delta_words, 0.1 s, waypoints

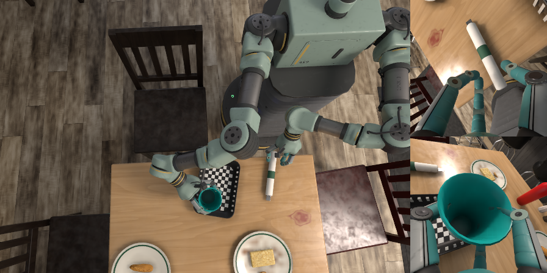R 9 963 -53, 64 55 -54, -67 6 -74, 66, tips 0 -58 148, 24 16 147, -27 23 151. L 315 1028 112, -2 84 -53, -98 9 17, 29, tips 0 54 147, 7 -2 148, -6 -3 148. Camera 1865, 0 98 21, 100 0 0

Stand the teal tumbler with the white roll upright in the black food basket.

R right 0 close 15t500532497i490479493m512477494 L down 47 tipleft 1 close 19t500492500i497501499m503501499
